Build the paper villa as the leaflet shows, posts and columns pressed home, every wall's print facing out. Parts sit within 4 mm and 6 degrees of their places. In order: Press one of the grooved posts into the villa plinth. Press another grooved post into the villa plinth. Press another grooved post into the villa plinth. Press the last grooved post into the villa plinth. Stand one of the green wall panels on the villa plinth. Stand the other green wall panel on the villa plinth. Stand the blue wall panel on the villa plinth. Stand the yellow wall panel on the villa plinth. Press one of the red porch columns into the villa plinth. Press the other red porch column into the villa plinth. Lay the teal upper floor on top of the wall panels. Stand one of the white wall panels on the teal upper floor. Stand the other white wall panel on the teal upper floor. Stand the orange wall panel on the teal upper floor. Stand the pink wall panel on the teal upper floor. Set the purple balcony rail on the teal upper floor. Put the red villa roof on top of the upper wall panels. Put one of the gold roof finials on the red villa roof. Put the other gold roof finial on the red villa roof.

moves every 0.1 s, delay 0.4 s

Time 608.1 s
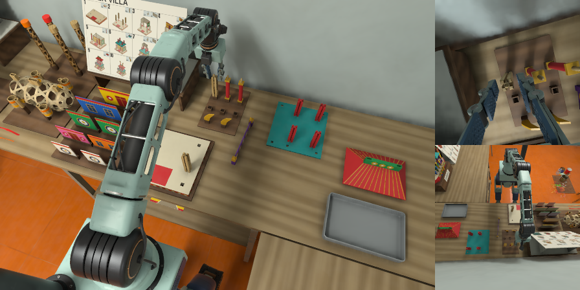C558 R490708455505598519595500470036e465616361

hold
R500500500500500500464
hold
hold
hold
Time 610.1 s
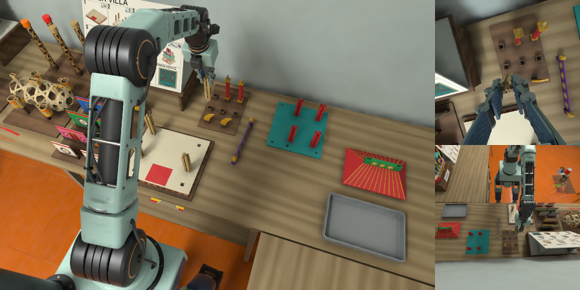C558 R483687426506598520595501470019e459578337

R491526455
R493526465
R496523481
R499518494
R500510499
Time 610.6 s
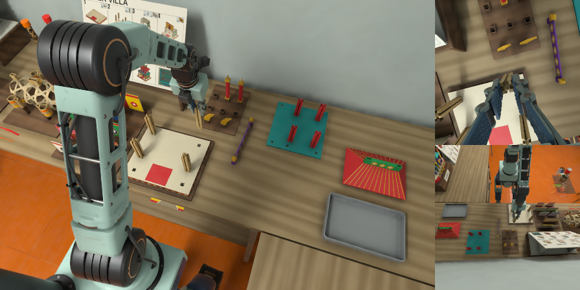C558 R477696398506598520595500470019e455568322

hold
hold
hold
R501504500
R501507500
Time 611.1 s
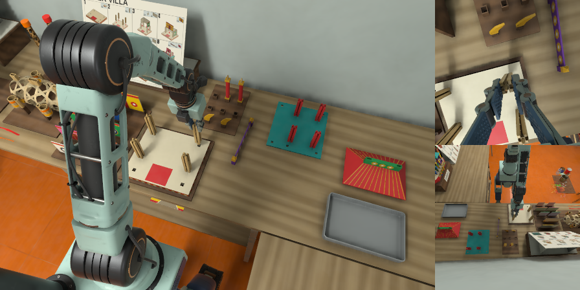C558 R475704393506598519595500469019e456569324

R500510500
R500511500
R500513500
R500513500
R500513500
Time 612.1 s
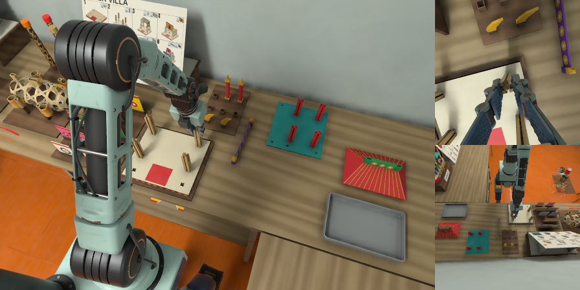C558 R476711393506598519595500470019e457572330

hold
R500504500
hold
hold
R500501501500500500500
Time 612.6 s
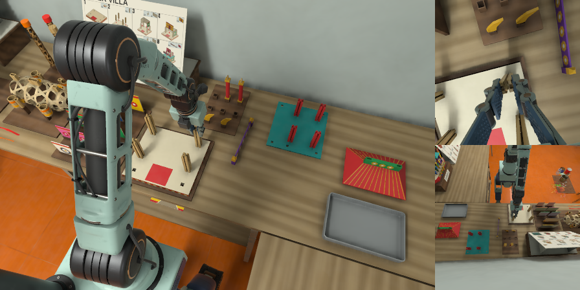C558 R476711393506598520595500469019e457572329

hold
hold
hold
R500500500
hold
hold
hold
R500500500500500500517
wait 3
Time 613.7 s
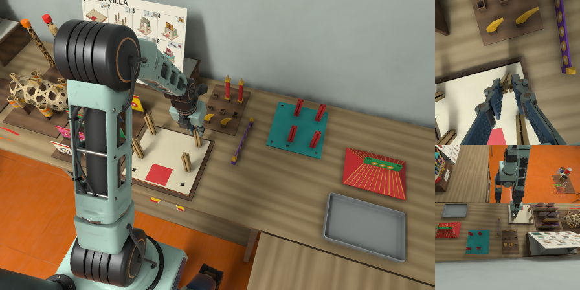C558 R476711393506598520595500469019e457572329

R500498500
R500491500
R500480500499500500500
R499463500
R493451501500502500500
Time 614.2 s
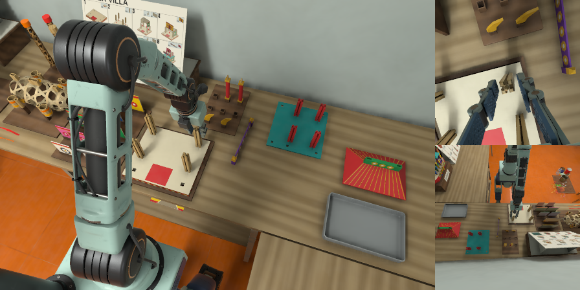C558 R476711393506598520595500469036e457572329

R474459502499510501500
R455474505497518501500
R443490508496526501500
R440500507496531502500
R441503507496534503500
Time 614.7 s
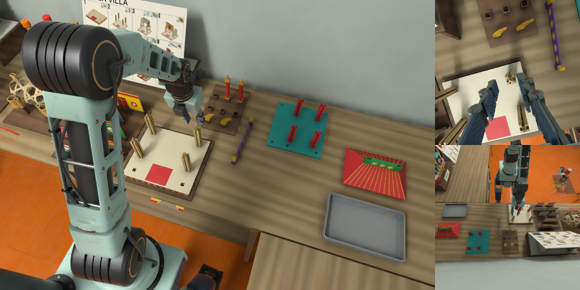C558 R471692393506598519593501464036e451565317

R442503507497536504500
R444504506498536504500
R446505506498536504500
R445507506498536505500
R442509507499536506500
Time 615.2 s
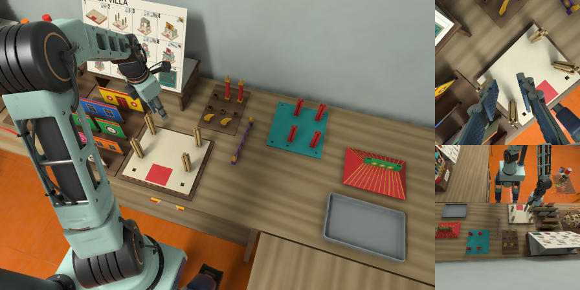C558 R440690398509599506558500418036e434569323

R440511507500533505500
R442513506500530504500
R449520506501523504500
R461524505501515503500
R480523503501507502500
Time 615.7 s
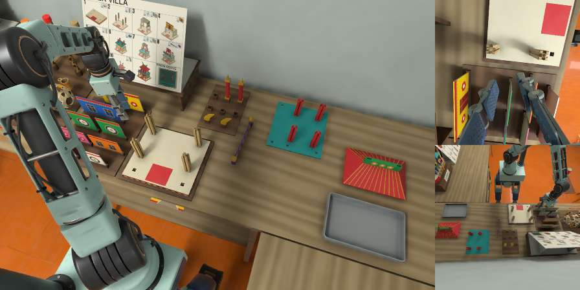C558 R409694403503600499495499400036e418578330

R494519501
R501510500
hold
hold
hold
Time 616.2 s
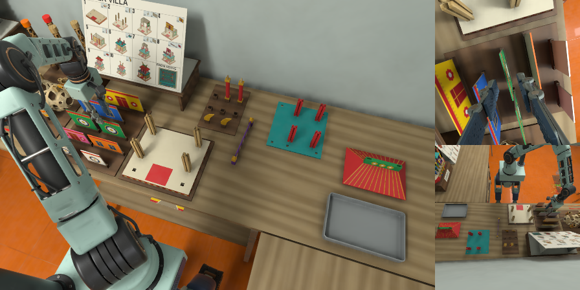C558 R392705406500600499470499405036e408587335

R500501500
R500507500
R500514501500501500500
R500520501
R500522501
R500518500
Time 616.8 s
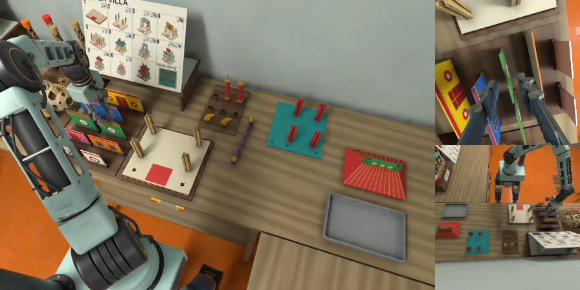C558 R392706405499600500471499404036e408588335

R500512500
R500505500
hold
hold
hold
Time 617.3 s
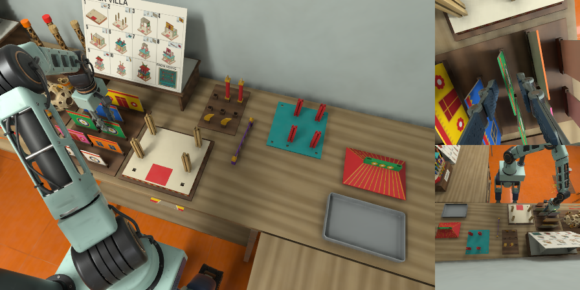C558 R392716406499600499470499405036e407593339

R500500500500500500464
hold
hold
hold
hold
hold
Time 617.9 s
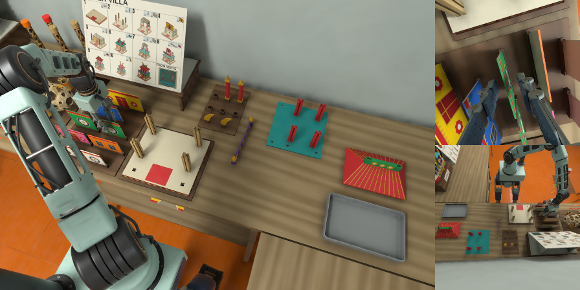C558 R392717406499600500470499405030e407593339

R500492500
R501477500
R508463498500497500500
R519454495500493500500
R530452492499489500500
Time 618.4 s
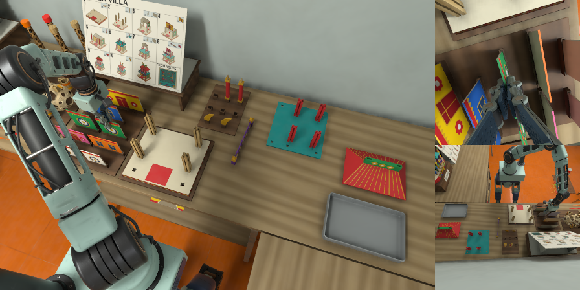C558 R392716406499600500470499405002e407592338

R536455489499485499500
R540457489499480499500
R541459488499477499500
R545466488499474499500
R548478487499469499500
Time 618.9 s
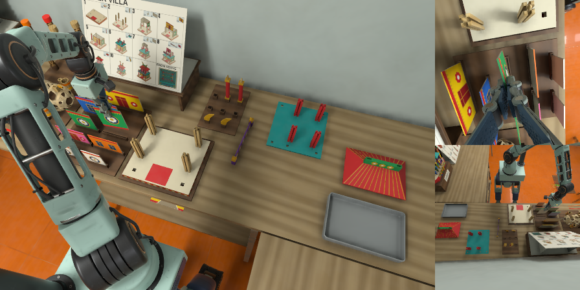C558 R403693402499600500485500401002e417577328

R550488486499466500500
R549494486499466500500
R550497486500466500500
R551498486500466499500
R553499486500466499500
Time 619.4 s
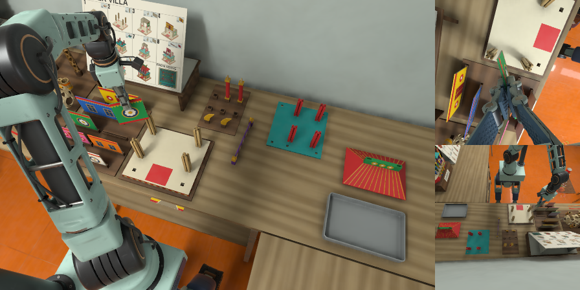C558 R428677394499600500538500407002e434565317

R555499485499468499500
R554500485499472499500
R548502486499478500500
R534507490500485499500
R518512495500493499500
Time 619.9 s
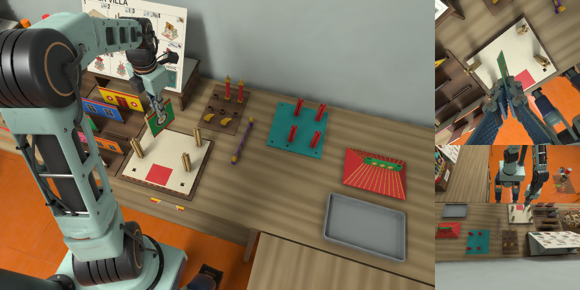C558 R456676385499600500585501448002e446561311

R506511499
R501506500
R500501500500499500500
hold
hold
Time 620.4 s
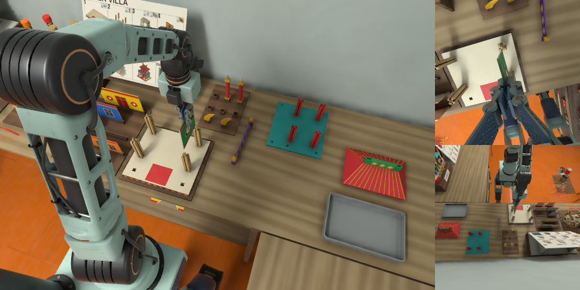C558 R471680380499600499595501469002e451562311

R500504501
R500509500
R500511500
R500510500
R500510500
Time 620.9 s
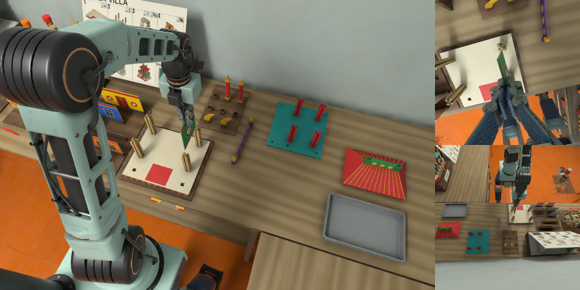C558 R472681380499600499595501470002e451562311

R500511500
R500516500
R500522500
R500529500
R500535500
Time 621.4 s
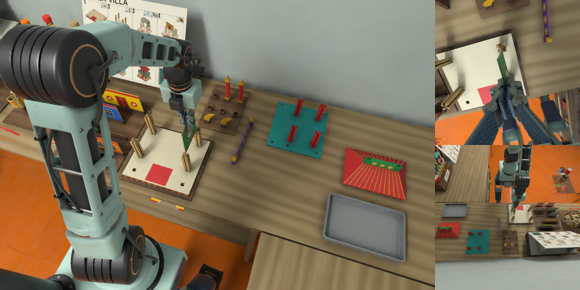C558 R472687380499600499595501470002e451563315

R500538500
R499537500
R499529500
R500520500
R500511499
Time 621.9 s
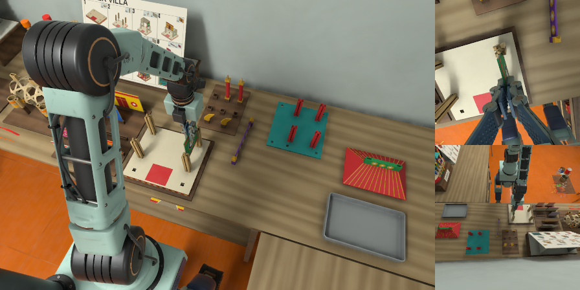C558 R472704380499600499595500470002e453569325

R500503500500500499500
R500500500
hold
R500500500500500500520
hold
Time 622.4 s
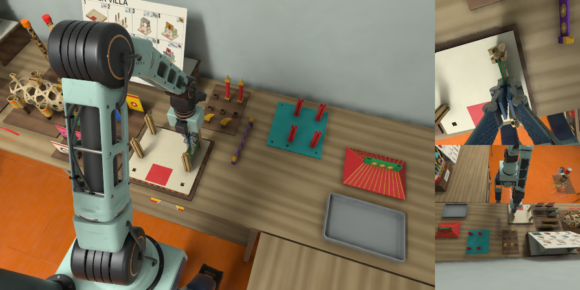C558 R471713380500600499595500470002e454573331

hold
hold
hold
hold
R500499500
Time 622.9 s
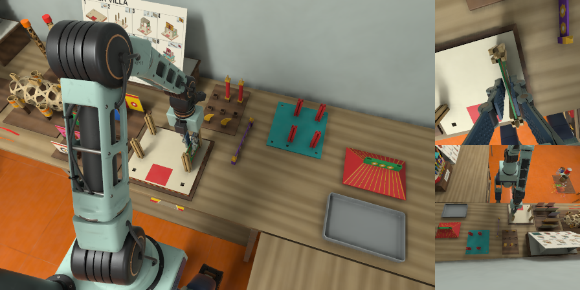C558 R471713380500600499595500470025e453573331

R500490500
R499479500
R489467503500497500500
R476462507500494500500
R459474512500488500500
R445491516500482500500
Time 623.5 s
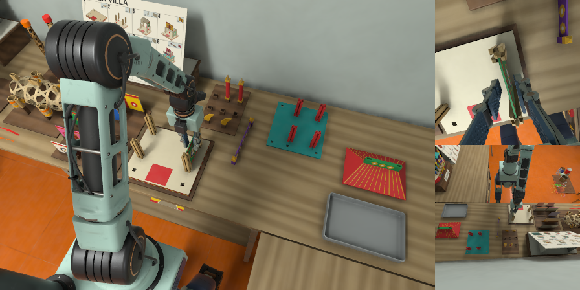C558 R471710380500600499595500470026e453571328

R438500517499478500500
R438501517499475501500
R439501517500473501500
R439501517500471501500e479511512
R438501517500469501500
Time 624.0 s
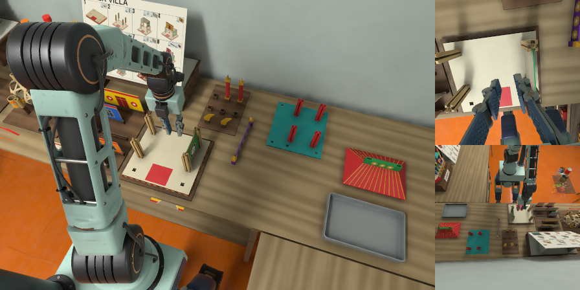C558 R452698387500600499600500491026e444568324

R439501517501470501500
R439502517501470501500
R439503517500470500500
R440504517500471500500
R440504517501473501500
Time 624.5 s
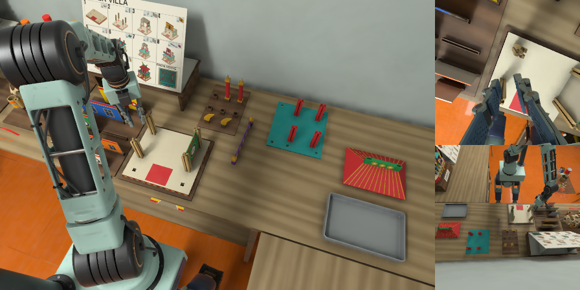C558 R419698397500600498590501544026e434575332

R440503516501475501500
R440503516500477501500
R445506515500482501500
R454509513501487501500
R471513508501492501500
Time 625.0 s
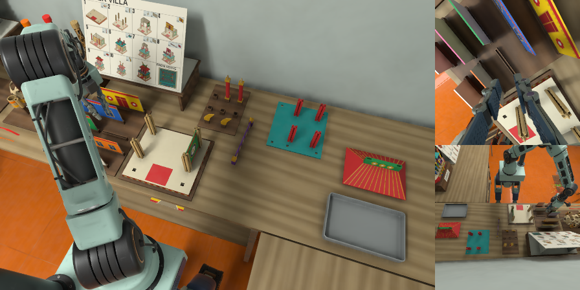C558 R386700408501600498554501584026e421589343

R488515504
R498510502
hold
hold
hold
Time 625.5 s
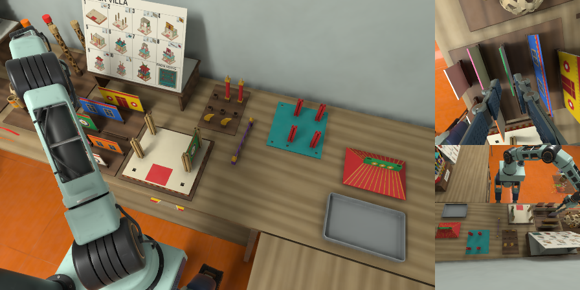C558 R363705415501600498530502595026e410605349

R500507501
R500514501
R500520501
R500521500
R500518500
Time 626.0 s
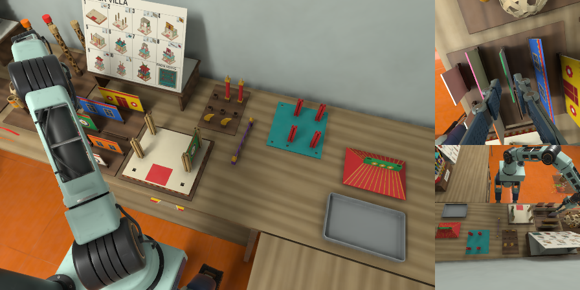C558 R362706415500600499530501595026e410606350

R500511500
R500505500
hold
hold
hold
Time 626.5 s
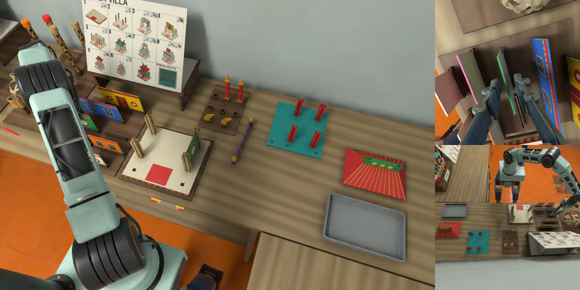C558 R362716415500600499530501595026e409610352

R500500500500500500474
hold
hold
hold
hold
hold
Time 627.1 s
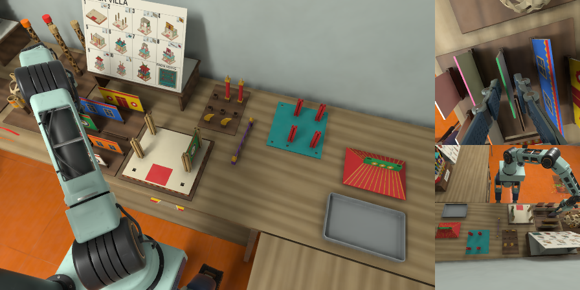C558 R363717415500600499530501595020e409611352

R500497500
R500484500
R500468500
R502453499
R507446498500503500500
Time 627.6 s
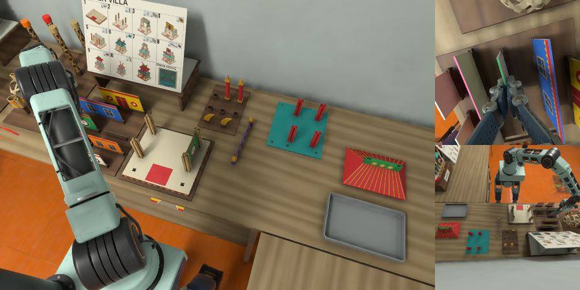C558 R363717415500600499530501595002e409610351

R523453494500512500500
R539464489500521500500
R547474487499528500500
R547478487499532500500
R544481488499534499500
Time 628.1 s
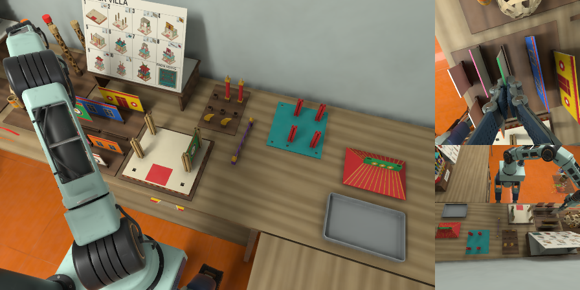C558 R367693414500600500538500593002e415596345

R542482488499535499500
R539482489499534500500
R540482489499534500500
R542482489499535499500
R542482488499534499500
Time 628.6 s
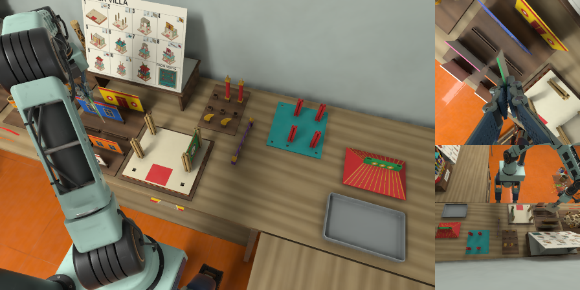C558 R391681406500600500583500555002e426577333

R546483487499533500500
R550487486499532500500
R540504489499523499500
R526522493499513499500
R512527497500505499500
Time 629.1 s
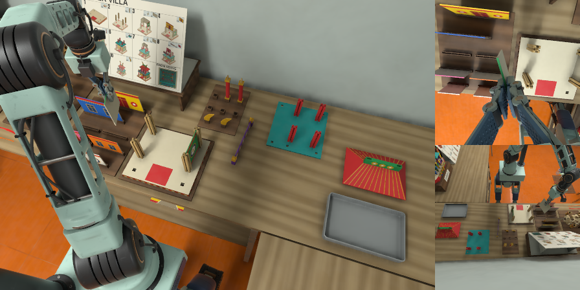C558 R414671399499600500600501493002e434567320

R504520499
R500510499
R499503500500500500500
hold
hold
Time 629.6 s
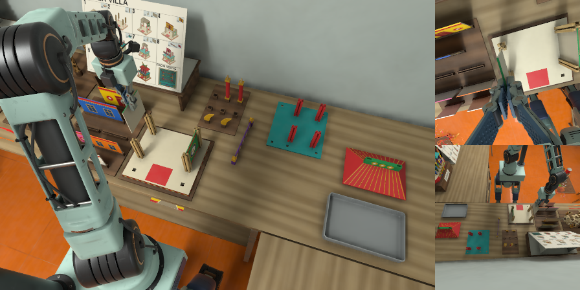C558 R427679394499600499595500470002e437566319

R499504500
R499508499
R499511499
R500511499
R500511500
R500511500
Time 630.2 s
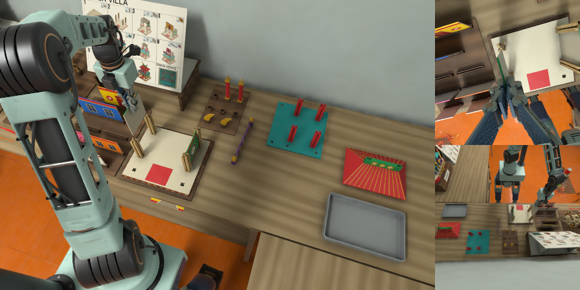C558 R426681394499600499595500470002e436567320

R500516500
R500522500e493507510
R500530500
R500535500
R501538500
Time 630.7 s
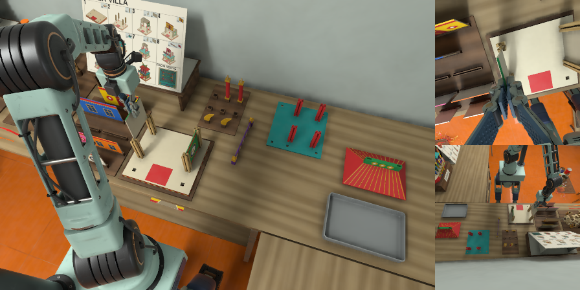C558 R426688394500600499595500470002e436569323

R501536501
R500529500
R500521500
R500511500
hold
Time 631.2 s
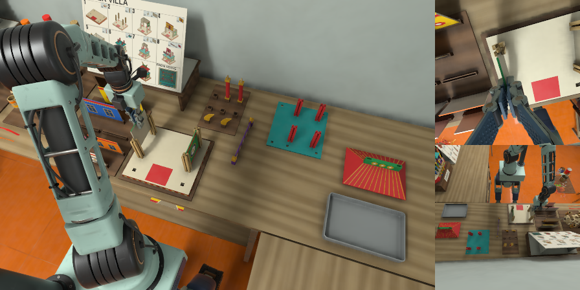C558 R426705394500600499595500470002e433576333

hold
R500500499500500500520
hold
hold
hold
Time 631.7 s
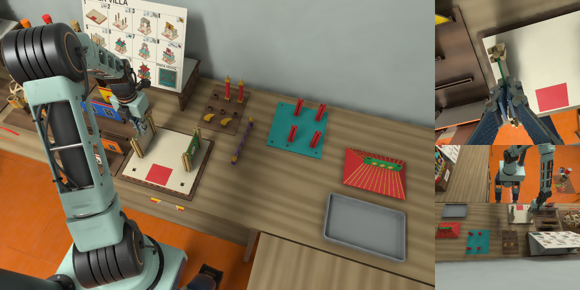C558 R427713394500600499595500469002e432578336

hold
hold
R500498500
R500490500
R498480501
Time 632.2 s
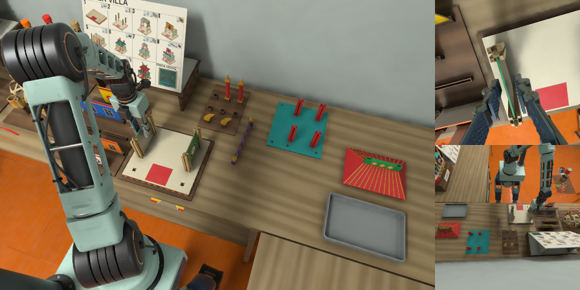C558 R427713394500600499595500469026e432578336

R491467506500504500500
R482461511499510500500
R470474519500521500500
R462493525500531500500
R460502526499535500500
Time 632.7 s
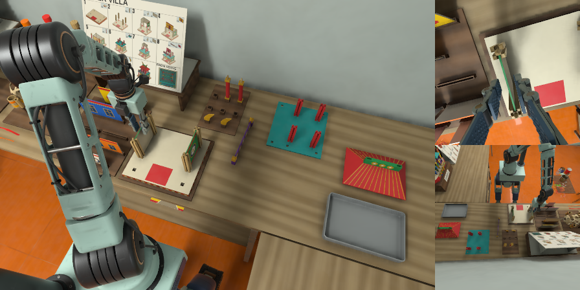C558 R425705395499600499595500467026e432575332

R463503523500535500500
R466502521501535500500
R466502521501536500500
R466502521501535500500
R466502521501535500500
